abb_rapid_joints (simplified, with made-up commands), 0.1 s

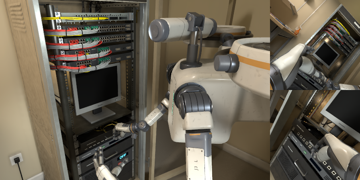R joints -12 42 -33 82 -75 -36 129, 400 -323 14, 51 -11 -85, 83 -21 52, 0, tips 13 35 123, 19 45 123, 6 44 68, -10 41 60, -22 40 55. L joints -6 35 -26 81 -16 61 119, 335 75 216, -12 -99 10, -93 7 -37, 96, tips 15 12 123, 21 -106 124, 4 -106 125, -13 -107 122, -28 -104 102. Torso joints 598. Camera 209 699 765, 5 -93 -38, -100 -6 0
T_ROB_R: MoveAbsJ [-12.3,42.4,-33.3,81.8,-74.6,-36.2,129.4], v10, fine, tool0;
T_ROB_R: g_MoveTo 0.0;
T_ROB_R: Set_thumb [13.4,35.3,123.5];
T_ROB_R: Set_index [18.9,45.2,123.1];
T_ROB_R: Set_middle [6.5,44.0,68.0];
T_ROB_R: Set_ring [-9.9,41.4,60.2];
T_ROB_R: Set_little [-21.7,39.8,54.6];
T_ROB_L: MoveAbsJ [-6.2,35.0,-26.5,81.5,-16.0,61.3,118.8], v10, fine, tool0;
T_ROB_L: g_MoveTo 96.0;
T_ROB_L: Set_thumb [15.0,12.0,123.1];
T_ROB_L: Set_index [21.1,-105.6,124.2];
T_ROB_L: Set_middle [4.0,-106.2,125.3];
T_ROB_L: Set_ring [-12.6,-106.9,121.5];
T_ROB_L: Set_little [-28.1,-104.4,102.2];
Set_torso [598.4];

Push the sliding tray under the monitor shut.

T_ROB_R: MoveAbsJ [-9.5,42.5,-33.0,78.2,-75.3,-33.9,131.2], v150, fine, tool0;
T_ROB_R: Set_thumb [14.6,39.8,122.5];
T_ROB_R: Set_index [19.0,52.4,124.9];
T_ROB_R: Set_ring [-10.0,41.5,60.3];
T_ROB_R: Set_little [-21.4,39.9,54.6];
T_ROB_L: MoveAbsJ [-6.1,35.0,-26.6,81.4,-16.1,61.3,118.9], v10, fine, tool0;
